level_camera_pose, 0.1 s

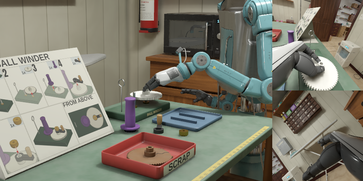R 293 525 2185, -87 -5 -50, -46 -29 84, 96, tips 15 -12 123, 21 106 124, 4 106 125. L 44 334 1509, -65 61 44, 58 3 81, 5, tips 15 -33 124, 15 -61 125, 7 -45 63. Base. Camera 1270, 0 22 98, 100 0 0
R573631796413495450454471584096t500500500i500500500m500500500 L511583627435561544558503581005t500500500i500500500m500500500 B500500500

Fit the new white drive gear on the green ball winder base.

L511585627435561544558503581000t502482494i503519493m500500501
